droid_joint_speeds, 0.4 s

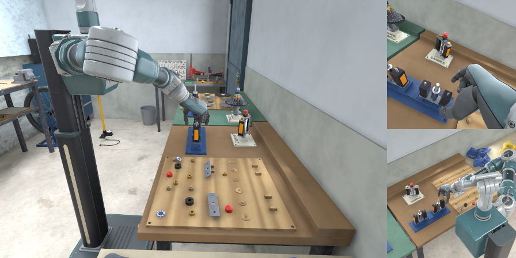R joints 98 49 -115 131 40 -54 105, 456 -28 123, -3 32 -95, 100 6 -1, 43, tips 15 7 125, 15 87 125, 6 44 74, -10 41 65, -22 39 59. Torso joints 729. Base. Camera 498 -869 440, -6 92 -38, 100 7 1

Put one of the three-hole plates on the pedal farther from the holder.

[0.39, 0.17, -0.25, -0.15, 0.62, 0.52, -1.07, 0.25, 0.000, -0.034, -0.005, 0.000, 0.031, -0.004, 0.000, 0.000, 0.000, 0.000, 0.000, 0.000, 0.000, 0.000, 0.000, 0.003, 0.000, 0.000, 0.000]
